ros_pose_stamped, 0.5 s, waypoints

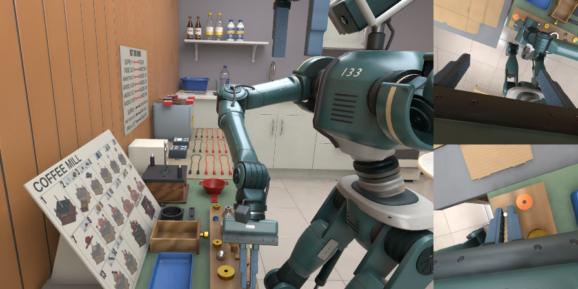R 379 210 806, 10 44 -89, 98 -22 0, 7. L 350 261 1248, 0 0 -100, 0 -100 0, 110. Base. Camera 533 688 1224, -16 -95 -26, -99 16 3
right_pose: {position: {x: 0.3790, y: 0.2101, z: 0.8063}, orientation: {x: -0.759, y: -0.608, z: -0.181, w: 0.147}}
right_gripper: {position: 0.0068}
left_pose: {position: {x: 0.3499, y: 0.2609, z: 1.2483}, orientation: {x: 1.000, y: 0.000, z: 0.000, w: 0.000}}
left_gripper: {position: 0.1100}
base: {forward: 0.0000, left: 0.0000, turn_left: 0.000}

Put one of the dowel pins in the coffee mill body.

right_pose: {position: {x: 0.4420, y: 0.0324, z: 0.8512}, orientation: {x: -0.892, y: -0.387, z: -0.211, w: 0.098}}
right_gripper: {position: 0.0003}
